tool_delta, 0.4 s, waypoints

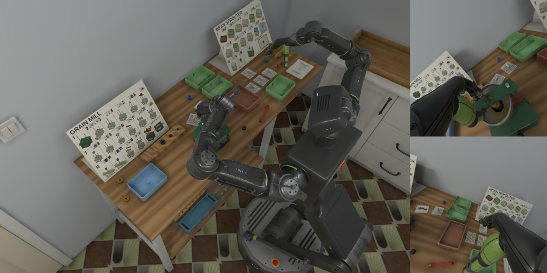R 327 971 1152, -20 97 -16, -62 0 79, 96, tips 15 -12 123, 21 106 124, 4 106 125, -13 107 122, -28 104 102. L -1 1087 888, 1 100 2, 73 1 -68, 23, tips 16 -28 124, 24 -66 125, 6 -66 125, -11 -43 56, -22 -42 51. Base. Camera 1287, -1 81 59, 100 1 0

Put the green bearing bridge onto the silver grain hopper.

R500500500500500500500 L500501502500500500485t502480494i498509498m499509497r500500500l501500500 B500500500
